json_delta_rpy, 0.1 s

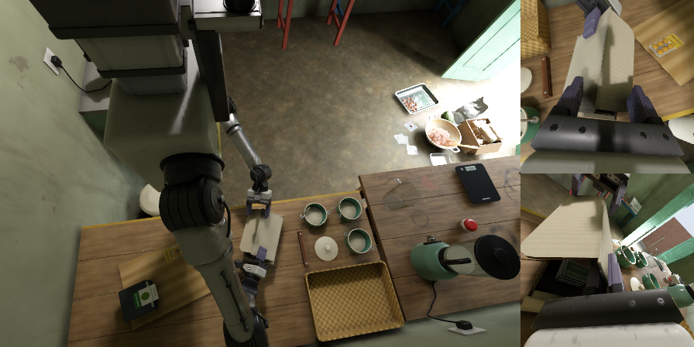R 196 -289 127, 45 89 -12, 58 -19 79, 7. L 197 -138 155, -15 -82 -55, -92 32 -24, 70. Base. Camera 140 -373 1192, 8 37 -93, 99 -11 4

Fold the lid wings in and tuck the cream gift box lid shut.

{"right": {"grip": 0.05}, "left": {"position": {"x": 1.0, "y": -0.5, "z": -0.9}, "rotation": {"roll": -0.4, "pitch": -1.2, "yaw": 0.0}, "grip": 0.62}}
